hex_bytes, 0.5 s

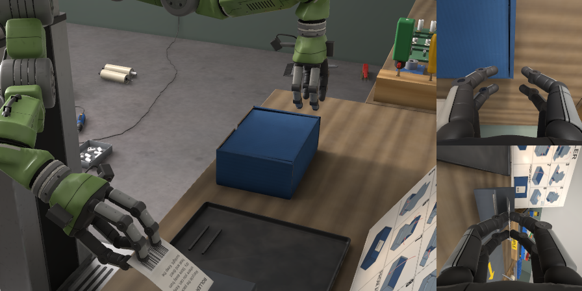R -100 528 691, 82 47 -34, 43 -88 -18, 0, tips 18 -5 146, 18 7 146, -18 7 146, -18 -5 145. L 212 532 1248, 6 100 -3, 39 0 92, 39, tips 19 28 147, 18 -27 146, -18 -27 147, -18 27 146. Base. Camera 1409, 0 46 89, 100 -1 0

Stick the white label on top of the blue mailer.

7FC803806800800800FF08008008008008008008008008008008008007F8800806800800800AFE800800800800800800800800800800800800800800800
